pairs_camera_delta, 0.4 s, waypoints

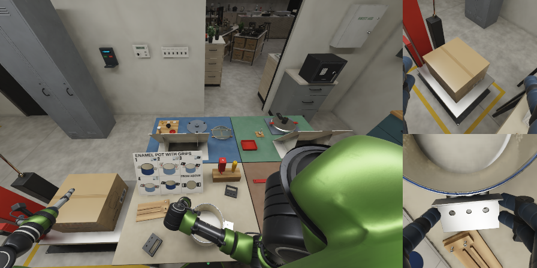R -85 431 769, -1 71 70, -26 67 -69, 67, tips 0 -43 145, 12 41 146, -12 41 146. L -581 271 551, -59 -6 80, 71 -50 50, 126, tips 0 75 145, 12 -74 147, -12 -74 147. Base. Camera 1848, 0 -71 -71

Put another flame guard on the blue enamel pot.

R: position x=+0 y=+6 z=+7 rotation rx=+0.1 ry=+0.4 rz=+0.4 grip=-15 thumb thumb_x=+0 thumb_y=+12 thumb_z=-1 index index_x=+0 index_y=-9 index_z=-1 middle middle_x=+0 middle_y=-9 middle_z=-1 | L: position x=+0 y=+0 z=-1 | base forward=+0 left=+0 turn_left=+0.0
